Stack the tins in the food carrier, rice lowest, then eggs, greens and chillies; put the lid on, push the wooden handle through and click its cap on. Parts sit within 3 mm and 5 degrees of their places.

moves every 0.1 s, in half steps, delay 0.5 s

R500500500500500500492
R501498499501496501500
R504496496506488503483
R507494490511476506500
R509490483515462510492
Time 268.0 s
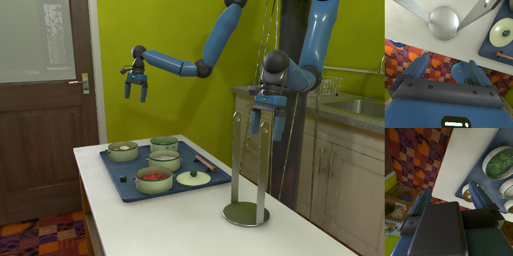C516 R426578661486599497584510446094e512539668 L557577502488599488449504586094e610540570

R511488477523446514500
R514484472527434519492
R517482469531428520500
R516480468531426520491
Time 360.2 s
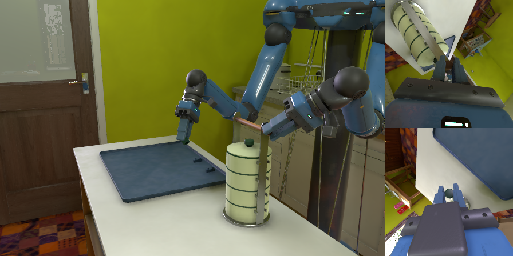C516 R493586520480583449536555576023e557580593 L549563460427562531431435467020e634565498

R571456471477514472500
R563458467477514475500
R549464467480512478500
R537472471484510482500
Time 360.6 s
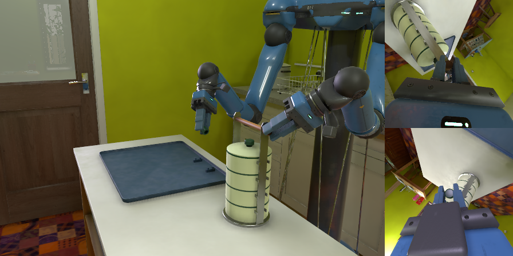C516 R509576515490576436555558560023e561582594 L549562460427562531431435467020e634565498

R522482477489506486500
R511490483493504493500
R504496490497502497500
hold
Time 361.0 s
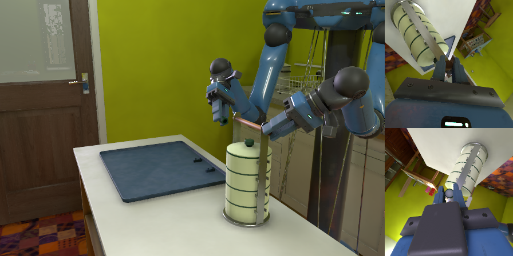C516 R524566509496566425572554544023e565583594 L549562460427562531431435467020e634565498

R500498500
hold
hold
hold
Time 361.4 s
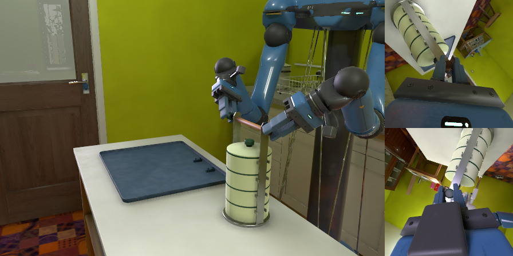C516 R528563504498561420578550537023e567584594 L549563460427562531431435467020e634565498

R503500497499500499500
R504502493
R507502487
R508500483
R510498482
R508498483
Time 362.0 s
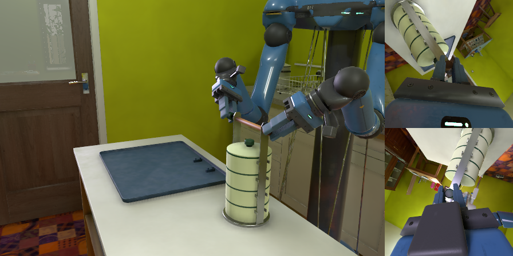C516 R528563504499560420578550537023e567583593 L549562460427562531431435467020e634565498

R507500484 L499500504
R506500489 L497500509
R506498491 L496498510
R507498490 L494500511
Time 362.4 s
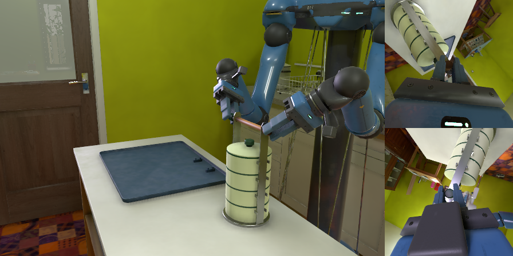C516 R530563501499560420579550536023e567583592 L549562460427562531431435467020e634565498

L494500511
hold
hold
R504498496 L496500510
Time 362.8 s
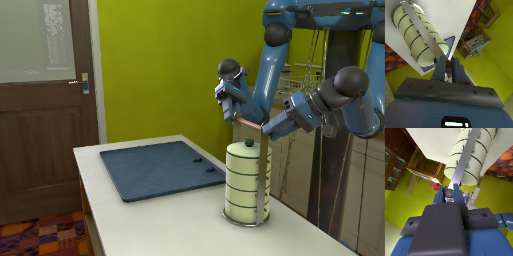C516 R531563498498560420579550536023e568583591 L549562460427562530431435467020e634565498

R504498499 L497500506
R501500501 L500500500
R500500503 L503500497
R499500504 L503500497
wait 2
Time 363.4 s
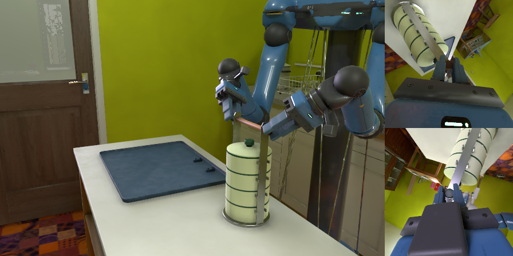C516 R531563498499561420579550536023e568583591 L549562460427562530431435467020e634565498

R500500500 L500498500500500500500
hold
hold
hold
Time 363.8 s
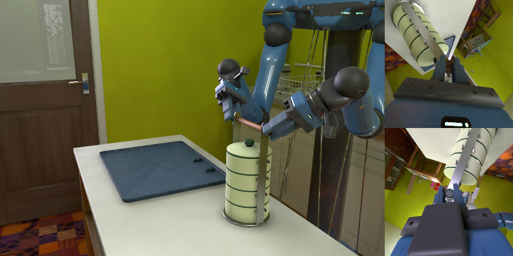C516 R531563498499560420579550536023e568583591 L549563460427561531431435468020e634565498

R501498501500500500519 L501500501500500500522
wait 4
R500500500
hold
R496500510 L506498491
R493498521 L514496480
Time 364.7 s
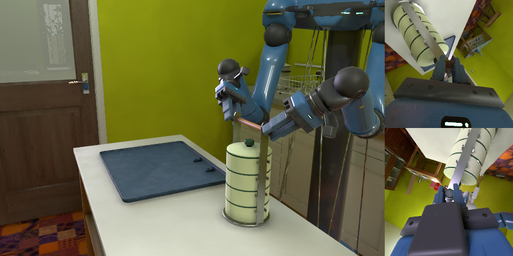C516 R531563498499560420579550536025e568583591 L549563460428562531431435468028e634565498

R493494541 L534490477
R496490561 L555486481
R503484579 L576480491
R509480590 L586474501
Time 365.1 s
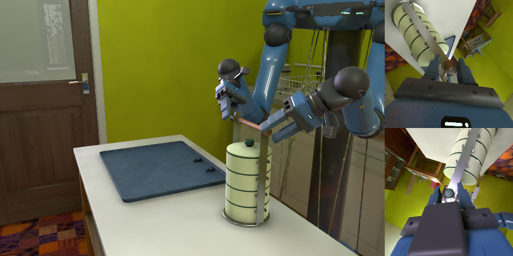C516 R531563498499560420579550536042e568583591 L549563460428562531431435468042e634565498

R513480592 L571478505
R513482586 L548486505
R509488565500500500500 L525494503
R505492541
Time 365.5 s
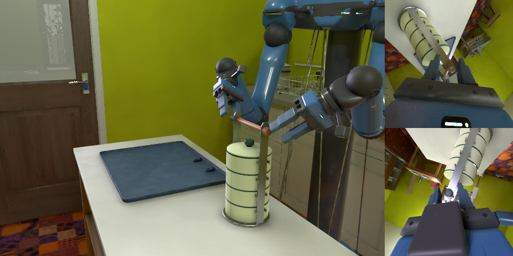C516 R529562507499560420579550536042e568584595 L556561455428562531431435468042e637565495

R502496521
hold
R501500501
hold
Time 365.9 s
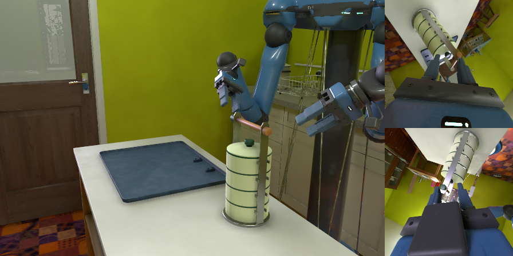C516 R532558527499560420579550536042e570587604 L572556456427562530431435468042e644568495

hold
hold
hold
hold
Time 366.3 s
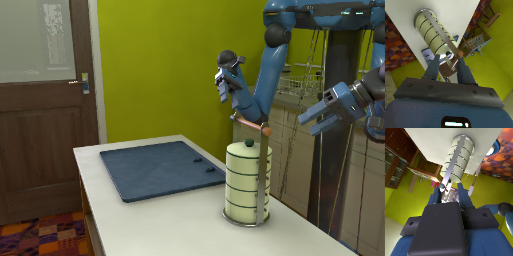C516 R532557532499560420579550536042e571587606 L573556455428562531431435468042e644568495

hold
hold
hold
hold
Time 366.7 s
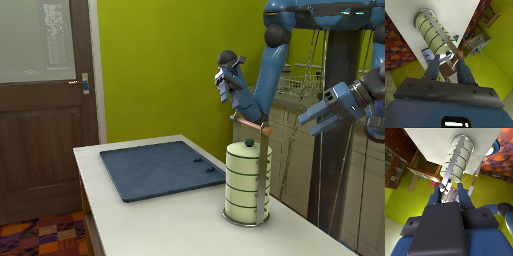C516 R533557532499560420579550536042e571587606 L573556456428562531431435468042e644568495

hold
hold
hold
hold
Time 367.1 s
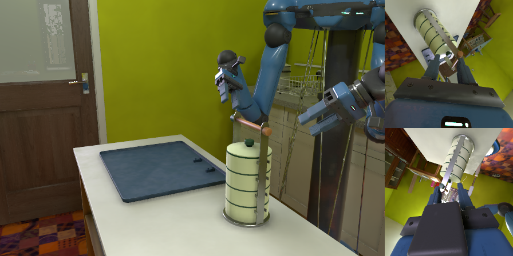C516 R533557532499560420579550536042e571587606 L573556456428562531431435468042e644568495

done
